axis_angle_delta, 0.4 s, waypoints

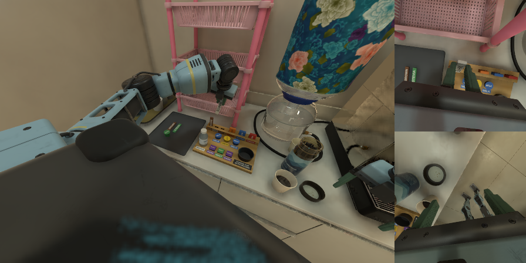R 450 -216 162, 0 0 -100, -56 -83 0, 100. L 614 326 200, 37 21 -91, 18 -97 -15, 19. Base. Head 39 43. Camera 74 51 548, 57 45 -68, 62 -78 0

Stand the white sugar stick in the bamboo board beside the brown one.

right position: 0.0 0.0 0.0; rotation: 0.64 -0.60 -0.48 0.1
left position: 0.3 -0.4 -6.9; rotation: -0.65 -0.44 0.62 1.0; gripper: 1.7
base: 0.0 0.0 0.0
